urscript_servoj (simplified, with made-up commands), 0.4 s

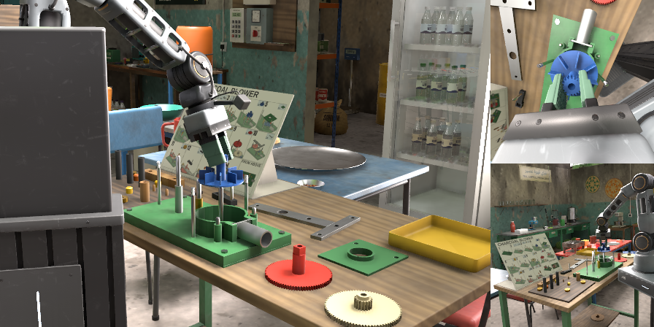R joints 70 -3 134 -28 40 77, 124 -336 182, -21 -30 -93, -81 58 0, 24. Torso joints 474. Base. Camera -1087 -109 474, 95 -22 -24, -22 -97 1
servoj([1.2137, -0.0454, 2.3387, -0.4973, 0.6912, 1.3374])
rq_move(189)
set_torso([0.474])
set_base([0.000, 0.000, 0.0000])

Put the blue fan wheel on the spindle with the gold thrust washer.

servoj([1.2100, -0.0347, 2.3463, -0.5091, 0.6768, 1.3557])
rq_move(252)
set_base([0.000, 0.000, -0.0002])
